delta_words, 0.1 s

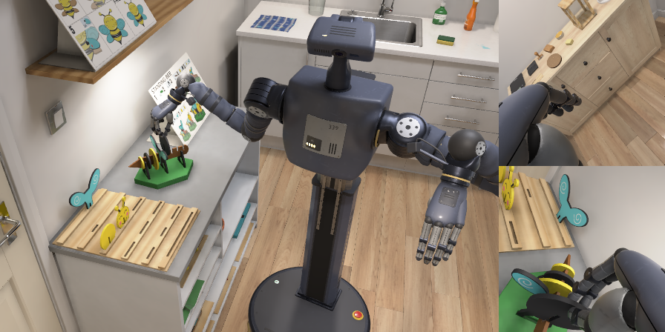R -322 1026 1580, -5 100 -2, -89 -5 -46, 2, tips 15 37 124, 24 53 125, 6 54 125, -10 42 56, -22 42 51. L 411 766 761, 0 100 0, 46 0 89, 96, tips 15 12 123, 21 -106 124, 4 -106 125, -13 -107 122, -28 -104 102. Base. Camera 1223, 1 60 80, 100 -2 0

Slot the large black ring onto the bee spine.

R down 17 close 2t501510496i498494498m500495497r500500500l500500500 L right 0 B500500500
